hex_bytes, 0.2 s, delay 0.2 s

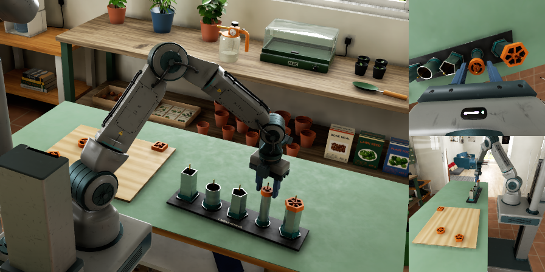R 248 904 1292, 6 99 8, 80 0 -60, 46. Base. Camera 1047, 3 49 87, 100 -6 0

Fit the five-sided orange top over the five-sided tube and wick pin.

8117F874F800800800956800800800
